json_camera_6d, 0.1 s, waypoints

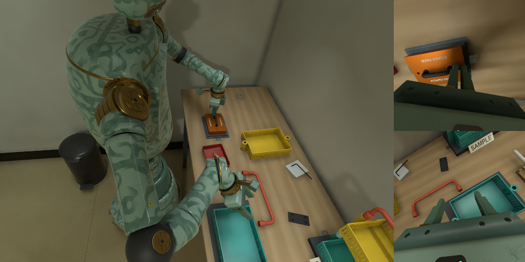R 178 252 769, 57 65 50, -19 70 -69, 69. L 91 -93 1212, -6 70 71, 27 -68 68, 7. Base. Camera 861, 7 -68 -73
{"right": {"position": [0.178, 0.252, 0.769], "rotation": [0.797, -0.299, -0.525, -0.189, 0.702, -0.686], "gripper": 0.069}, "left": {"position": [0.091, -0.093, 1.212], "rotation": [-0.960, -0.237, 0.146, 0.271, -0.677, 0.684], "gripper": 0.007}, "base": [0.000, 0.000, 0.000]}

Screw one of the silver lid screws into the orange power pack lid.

{"right": {"position": [0.178, 0.251, 0.770], "rotation": [0.797, -0.299, -0.525, -0.189, 0.702, -0.686], "gripper": 0.069}, "left": {"position": [0.092, -0.093, 1.213], "rotation": [-0.838, -0.426, 0.341, 0.542, -0.578, 0.611], "gripper": 0.000}, "base": [0.000, 0.000, -0.001]}
